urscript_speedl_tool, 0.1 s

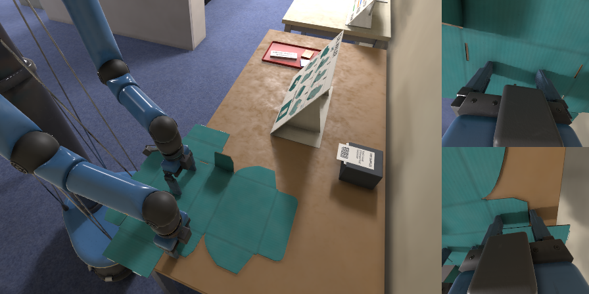R -118 732 279, 6 100 5, -40 8 -91, 60. L -124 730 493, 16 98 -7, -40 0 -92, 94. Base. Camera 1547, 0 75 66, 100 0 0

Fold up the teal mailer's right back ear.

speedl(in_tool([-0.003, -0.031, 0.002, 0.00, 0.00, 0.00]), a=5) # right
rq_move(93) # right
speedl(in_tool([-0.003, 0.002, 0.020, 0.00, 0.00, 0.00]), a=5) # left
rq_move(1) # left
set_base([0.000, 0.000, 0.00])
